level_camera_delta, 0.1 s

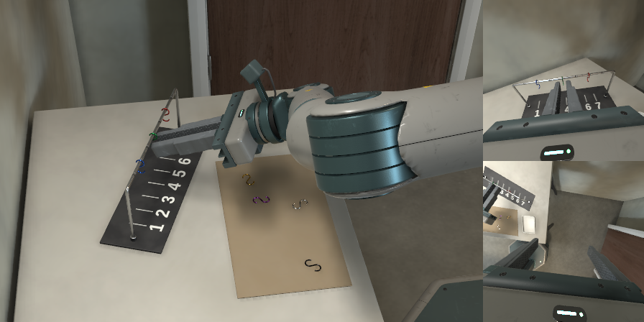R -30 572 1336, 0 100 0, -13 0 99, 128. L -131 832 970, -89 41 21, 23 0 97, 15. Camera 927, -1 67 74, 100 1 0

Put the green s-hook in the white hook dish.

R500500500500500500500 L500500500500500500485
